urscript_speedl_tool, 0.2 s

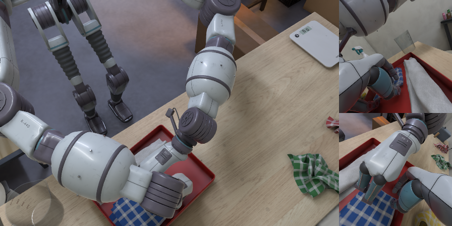R -7 902 209, -25 94 -23, 69 34 64, 21, tips 22 37 153, 30 78 154, 6 78 154. L -70 902 272, -24 94 -23, 68 34 65, 21, tips 21 -37 153, 30 -78 154, 6 -78 154. Base. Camera 1790, 0 87 50, 100 0 0

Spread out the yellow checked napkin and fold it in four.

speedl(in_tool([-0.003, 0.051, -0.031, 0.00, 0.00, 0.00]), a=5) # right
rq_move(210) # right
set_thumb([0.000, 0.000, 0.000]) # right
set_index([0.000, 0.000, 0.000]) # right
set_middle([0.000, 0.000, 0.000]) # right
speedl(in_tool([-0.001, 0.053, -0.029, 0.00, 0.00, 0.00]), a=5) # left
rq_move(211) # left
set_thumb([0.000, 0.000, 0.000]) # left
set_index([0.000, 0.000, 0.000]) # left
set_middle([0.000, 0.000, 0.000]) # left
set_base([0.000, 0.000, 0.00])
